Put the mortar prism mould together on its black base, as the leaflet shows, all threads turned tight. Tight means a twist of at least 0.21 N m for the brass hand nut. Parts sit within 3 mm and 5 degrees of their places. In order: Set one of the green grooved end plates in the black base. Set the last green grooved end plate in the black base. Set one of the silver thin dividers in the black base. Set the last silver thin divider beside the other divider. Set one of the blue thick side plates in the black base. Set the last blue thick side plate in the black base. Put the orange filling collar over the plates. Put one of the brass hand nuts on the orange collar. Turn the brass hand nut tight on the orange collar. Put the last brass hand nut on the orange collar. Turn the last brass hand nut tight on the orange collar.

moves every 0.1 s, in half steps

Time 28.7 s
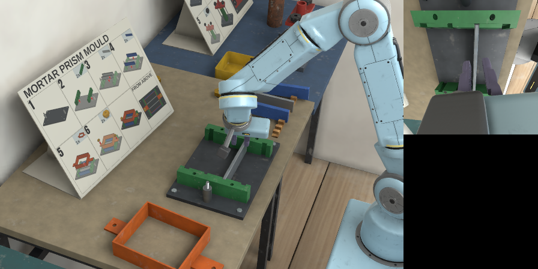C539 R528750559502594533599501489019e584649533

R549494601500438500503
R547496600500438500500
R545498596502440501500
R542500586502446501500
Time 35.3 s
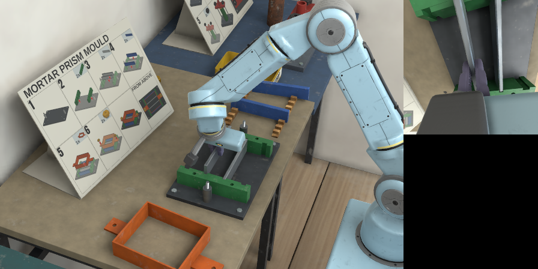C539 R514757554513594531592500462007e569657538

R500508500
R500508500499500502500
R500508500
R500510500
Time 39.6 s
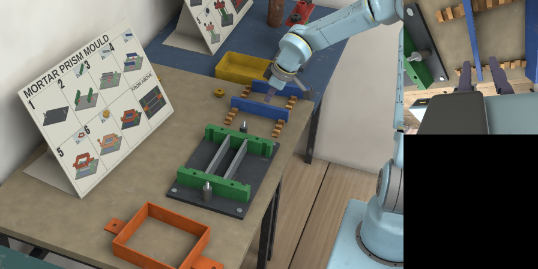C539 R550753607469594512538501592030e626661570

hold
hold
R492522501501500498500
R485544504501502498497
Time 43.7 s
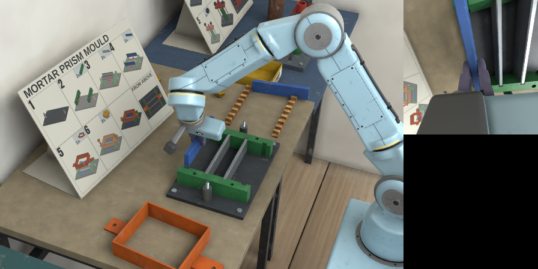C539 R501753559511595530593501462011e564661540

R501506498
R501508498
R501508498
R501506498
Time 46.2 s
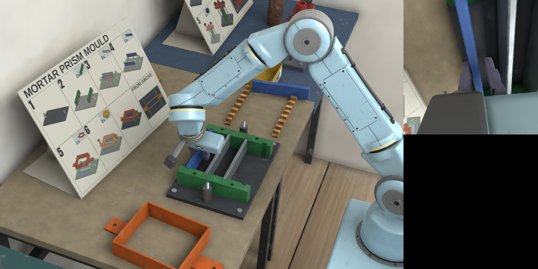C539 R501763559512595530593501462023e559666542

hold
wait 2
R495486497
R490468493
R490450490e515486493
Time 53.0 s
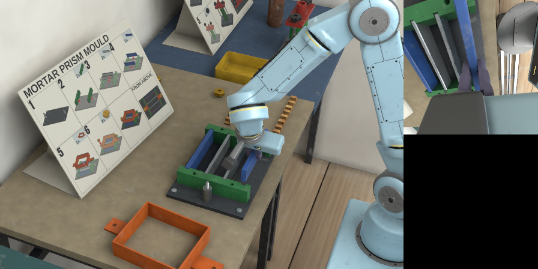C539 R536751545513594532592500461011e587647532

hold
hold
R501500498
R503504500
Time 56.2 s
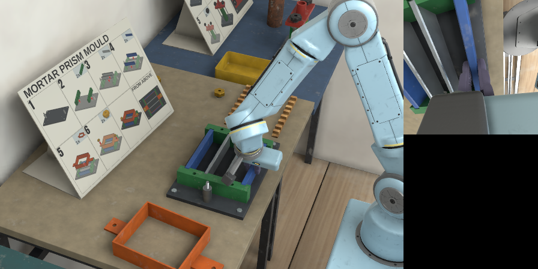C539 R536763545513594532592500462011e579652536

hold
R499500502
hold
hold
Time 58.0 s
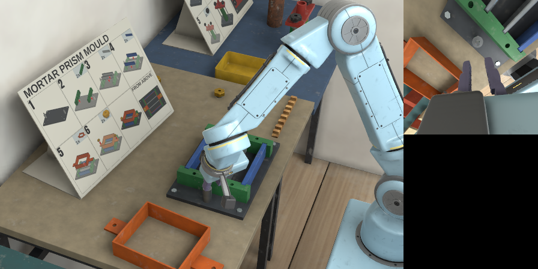C539 R506750512481594528582500558023e574652528

R427514423499422502500e449530510
R442516439500438500500e454528509
R460516459500456500500
R475516477499474502500
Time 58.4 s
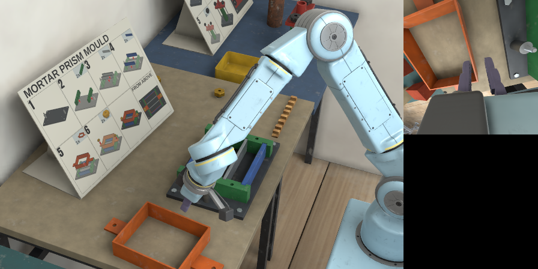C539 R495753500472594517550499586023e564658530

R487512491499488502500
R496506499
hold
R500500500
hold
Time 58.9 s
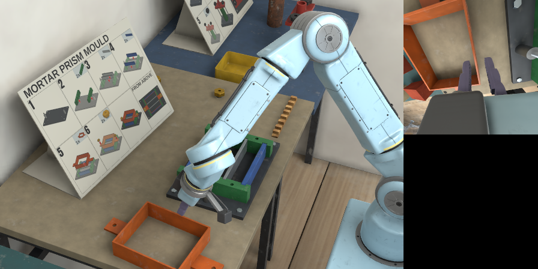C539 R494754500471594516548500588023e562659530

R499504502500500500497
R494522505
R487540511502500501497
R485546511
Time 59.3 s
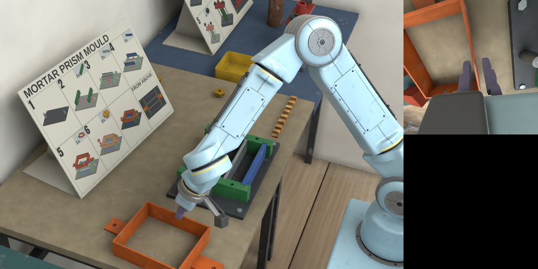C539 R492760501470594517548500588019e559661530

R487540508
R491528506
R496516502500500500493
R499506502
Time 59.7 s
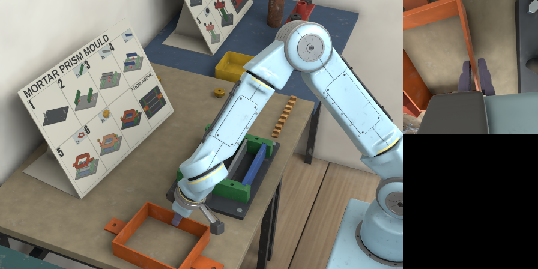C539 R490765502470594517548500588012e554665531

R502502504500500500487
R502502504
R500500503
hold
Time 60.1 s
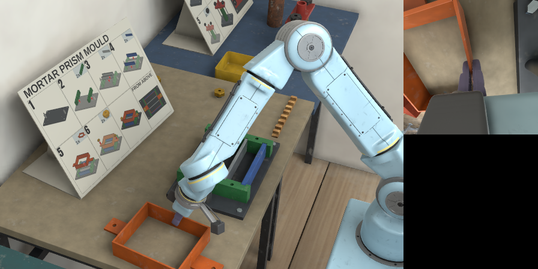C539 R490766503470594516548500588003e555665531

hold
R500478500500502500500
R503452502500504500500e528480505
R514422512499512502500e550464506
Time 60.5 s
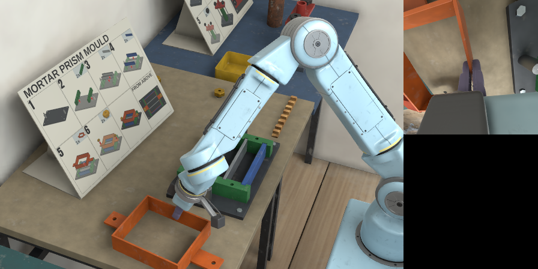C539 R491759503471594518550499587003e557663531

R528408530499526502500e569452500
R547418548499544502500
R562442564499558502500
R569462571499566502500
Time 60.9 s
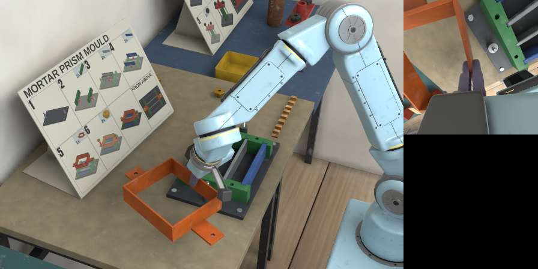C539 R502744515479594527578500563003e573652530

R572474571499566502500
R572486568500564500500
R574490572500566500500
R572492571499566502500e543484499
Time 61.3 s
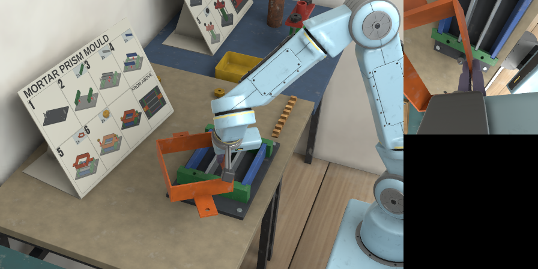C539 R518741530494594534598499518003e585647527

R572494568499564502500
R570500564502562501500
R566506559502558501500
R551516549500546500500
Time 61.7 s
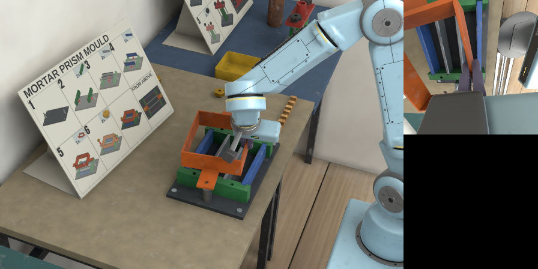C539 R533742544510594533596499472003e591644527

R536522533500532500500
R517520514502516501500
R507512505500506503500
R499504502
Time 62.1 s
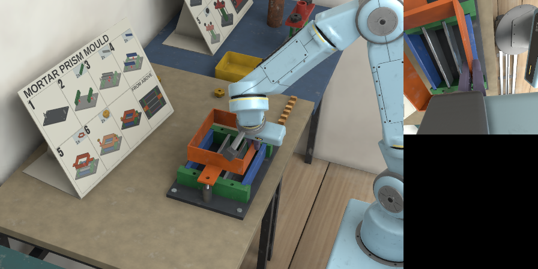C539 R536746547514594531592499461003e591645529

R499500502
hold
hold
R501500498502500504500
R501504498504498505500
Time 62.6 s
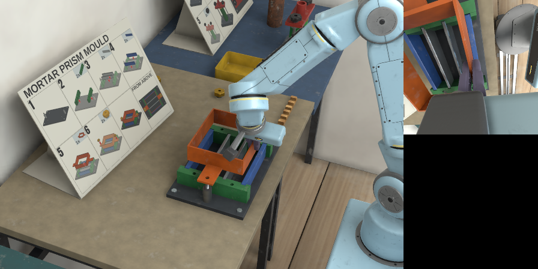C539 R536747547513594531592500461003e591645529

R500508497502498504500
R498510499
R500508500
R500508500
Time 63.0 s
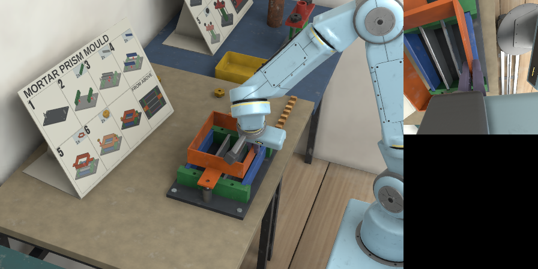C539 R536749547512594532593501462003e590646530

R500510500
R500510500
R501508498
R500508500
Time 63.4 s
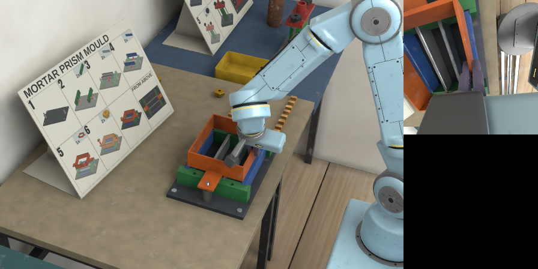C539 R537751547512594532592501462003e588646531

R500508500
R498508499
R500506497
hold
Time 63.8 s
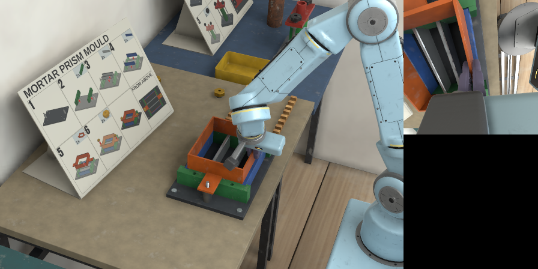C539 R536753547512594532592501462003e587647532

hold
R500498500
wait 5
R499500502502500501510
R497500500
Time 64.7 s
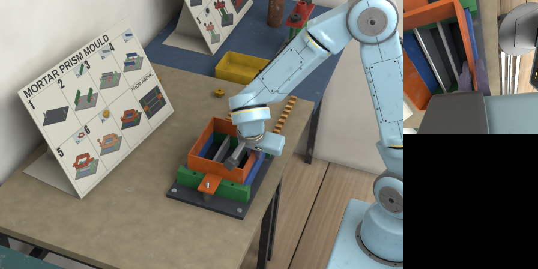C539 R536753547512594533592502462014e587647531

hold
hold
hold
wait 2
R495484497
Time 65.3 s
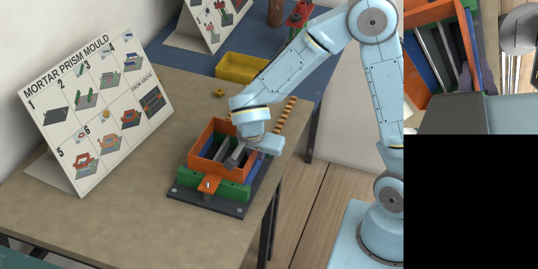C539 R536753547511594533592502462016e587647531

R489466492
R489450485
R486440485500496500500
R476438510503484500500
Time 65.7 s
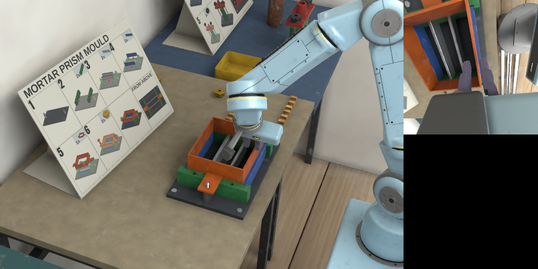C539 R533741544510594533594502465016e591644526

R460450545504470498504
R448476581507458497500
R444500603510450497505
R444516610510446500500e477524560
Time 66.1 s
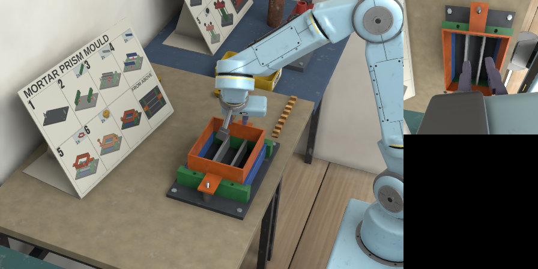C539 R523736560502592539600501492024e590646531

R444520610510446503504e480526567
R444522613510448503500e480530569
R445524608510448503504e483534569
R446524607509448504500e487540574
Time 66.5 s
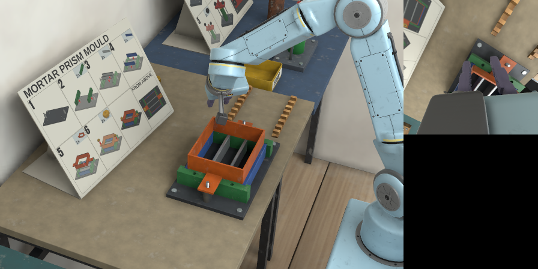C539 R509742587482589543593501537032e585653546

R446522607509448504505e492546580
R444524610508448506500e495556590
R444524607508448506504e502566594
R446522604507448507500e507576601
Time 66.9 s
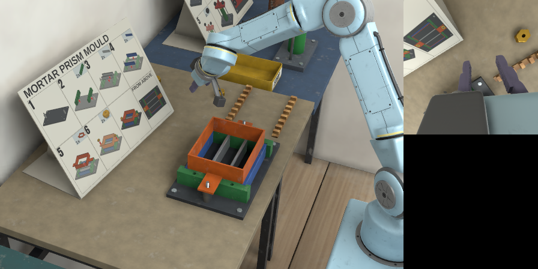C539 R497746610463585537571500570041e584665566

R447522599506450509504e511590601
R448522593506454509500e509600595
R451524586504458508500e501606584
R454524578504462508504e490608569
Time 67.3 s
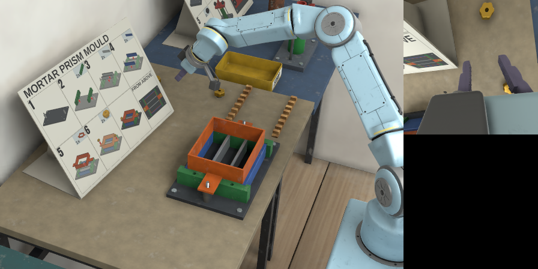C539 R486750630448582525543500590048e585686586

R453526572504466508500e479610554
R456528565503470507500
R460528550501476506500
R466530534500482503500
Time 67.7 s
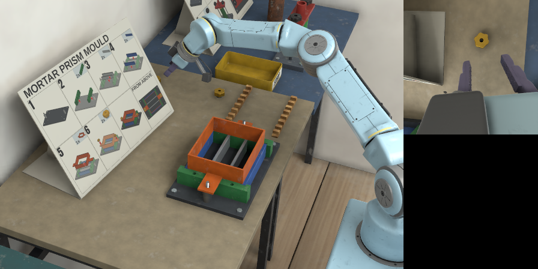C539 R478755643441580515525500597050e578708595

R476522517500490503500
R487516508
R493508503
hold
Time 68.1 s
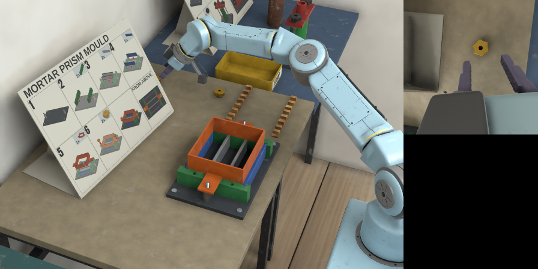C539 R474759645440579512521500598050e573715594

hold
hold
R485514507500504500500
R471528509502508501497
R468536507
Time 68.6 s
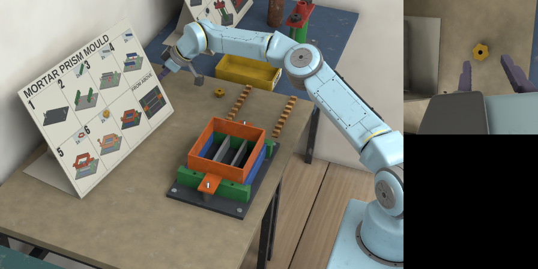C539 R472761646440579514523500597050e569719593

R477530508500504500500
R483524507500502500500
R489514502500500500493
R495504504
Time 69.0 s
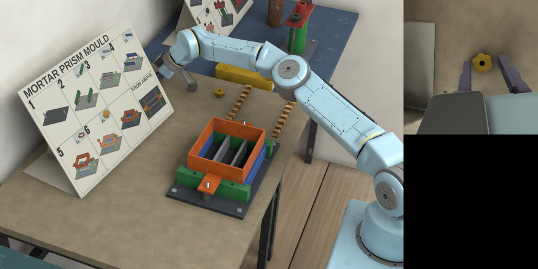C539 R467767648440579515525500597040e562725590

R498504503500500500481
hold
R500498503
hold
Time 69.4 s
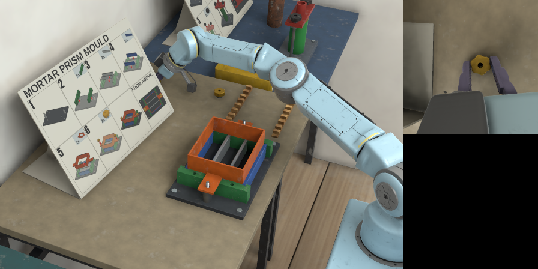C539 R467768648440579515525500597032e561726590

hold
hold
hold
hold
R502478501
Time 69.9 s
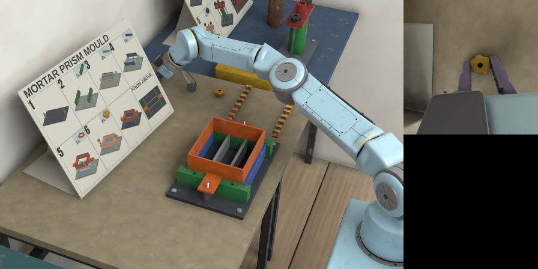C539 R467767648440579515525501597032e561726590

R503458500
R512456486
R524470473500498500500
R532472469500496500500
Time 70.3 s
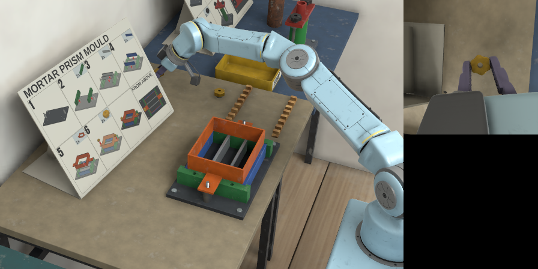C539 R471759645440579515524500597032e567717592

R533474464500496500500
R542476454500496500500e573444518
R553480447500494500500e581440514
R557480440499494502500e578436504
